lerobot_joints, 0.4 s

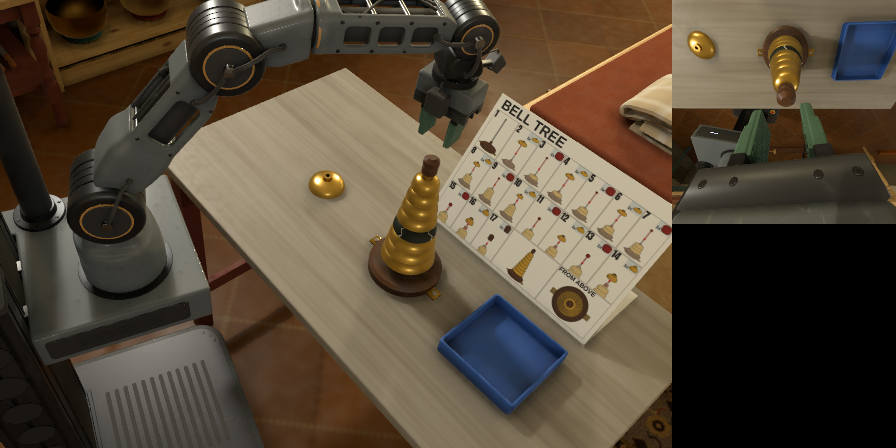R joints 12 31 63 0 87 142, 580 -106 1098, 0 1 -100, 44 -90 -1, 38. Torso joints 458. Base. Camera 54 -736 1734, 33 58 -74, 91 -41 8
{"j1.pos": 11.6, "j2.pos": 31.1, "j3.pos": 62.5, "j4.pos": 0.3, "j5.pos": 86.5, "j6.pos": 142.3, "grip.pos": 40, "t1.pos": 457.9, "forward.pos": 0.0, "left.pos": 0.0, "turn_left.pos": 0.0}

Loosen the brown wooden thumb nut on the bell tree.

{"j1.pos": 11.3, "j2.pos": 32.4, "j3.pos": 61.2, "j4.pos": 0.3, "j5.pos": 86.7, "j6.pos": 143.0, "grip.pos": 40, "t1.pos": 457.9, "forward.pos": 0.0, "left.pos": 0.0, "turn_left.pos": 0.0}
